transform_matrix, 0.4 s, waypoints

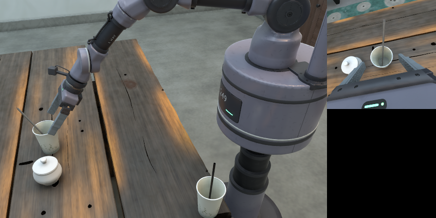R 737 -178 878, 60 1 -80, 2 -100 0, 110. Camera 589 703 1517, -23 -77 -59, -96 28 0
matrix: 0.797 0.024 0.603 0.737 0.021 -1.000 0.012 -0.178 0.603 0.003 -0.797 0.878; gripper: 0.110

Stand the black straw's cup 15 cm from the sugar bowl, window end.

matrix: 0.772 0.304 0.558 0.620 0.248 -0.953 0.176 -0.101 0.585 0.003 -0.811 0.968
